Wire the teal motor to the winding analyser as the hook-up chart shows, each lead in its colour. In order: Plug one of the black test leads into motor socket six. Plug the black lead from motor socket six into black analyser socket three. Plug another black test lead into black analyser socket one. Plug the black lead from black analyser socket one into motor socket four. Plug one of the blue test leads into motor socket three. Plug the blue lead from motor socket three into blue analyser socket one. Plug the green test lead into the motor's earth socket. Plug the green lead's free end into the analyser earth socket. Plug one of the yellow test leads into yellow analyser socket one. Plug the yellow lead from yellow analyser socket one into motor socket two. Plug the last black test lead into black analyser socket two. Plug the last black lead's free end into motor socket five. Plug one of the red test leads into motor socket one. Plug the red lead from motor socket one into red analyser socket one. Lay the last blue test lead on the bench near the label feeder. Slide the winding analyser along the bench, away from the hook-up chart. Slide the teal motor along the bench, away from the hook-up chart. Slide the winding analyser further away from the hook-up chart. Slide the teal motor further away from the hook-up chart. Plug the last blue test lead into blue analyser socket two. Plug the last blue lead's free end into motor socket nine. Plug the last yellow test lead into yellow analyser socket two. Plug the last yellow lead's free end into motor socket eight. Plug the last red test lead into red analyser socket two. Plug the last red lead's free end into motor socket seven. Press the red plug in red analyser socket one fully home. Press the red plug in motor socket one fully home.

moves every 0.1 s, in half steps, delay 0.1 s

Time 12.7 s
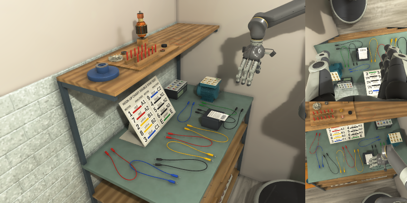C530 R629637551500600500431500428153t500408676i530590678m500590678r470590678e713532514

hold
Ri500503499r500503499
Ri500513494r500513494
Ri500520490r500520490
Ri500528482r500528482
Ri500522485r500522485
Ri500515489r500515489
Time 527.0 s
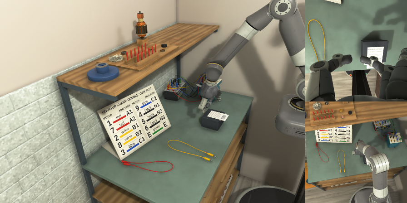C530 R569687546492599512560495580020t500477658i530625657m500520660r470622659e635543516

R496532395492502488500e465514480
R496536395492504491500
R496540398490504493500
R496542398
R496546401496500498500
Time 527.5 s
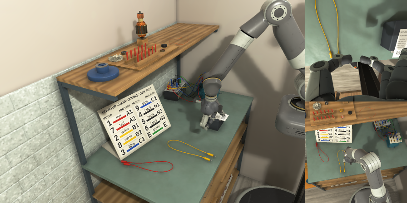C530 R568697517502600506562494579020t500477658i530625657m500520660r470622659e625548509

R498554409
R499558422
R498554448
R497544473
R498524491
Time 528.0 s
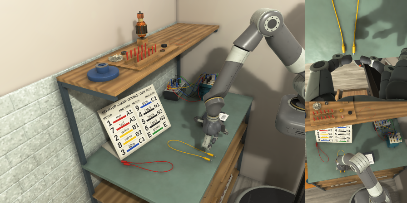C530 R567712493503600504562495578020t500477658i530625657m500520660r470622659e611557497

hold
hold
hold
hold
R479522519e478522517
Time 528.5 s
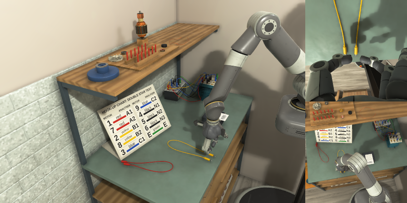C530 R567714493503600504562495579020t500477658i530625657m500520660r470622659e610558497

R462544535e458544528
R463550534
R476540522
R491526511
R498516504
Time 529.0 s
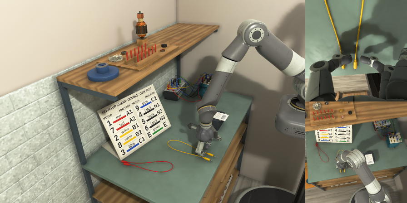C530 R560725499503600504562495579020t500477658i530625657m500520660r470622659e601568502

R506508495
R516502488
R520500484
R522500485
R519500485
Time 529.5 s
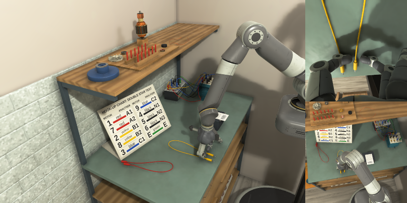C530 R563726497503600504562495579020t500477658i530625657m500520660r470622659e602567499

R519500485
R513502491
R504506496
hold
hold
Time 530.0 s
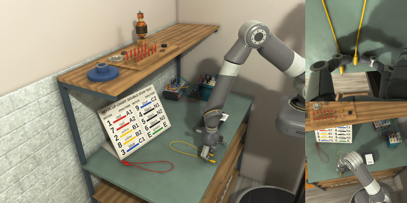C530 R566727495503600504562495579020t500478657i530625657m500520660r470622659e602567497

hold
Rt500504501m500495500r500503497
hold
Rm500495500
Rt500503500m500495500r500503497
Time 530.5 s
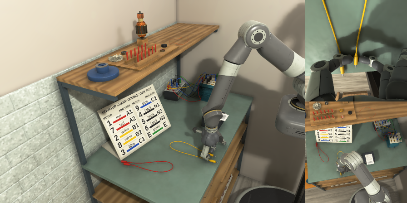C530 R566727494503600504562496579013t500481657i530625657m500516660r470622660e602567498

Rt500503500m500495500
Rt500503500m500495500
Rt500499500m500499499
Rt500505497i500498502m500490494r500502498
Rt500512494i500494505m500480488r500498501
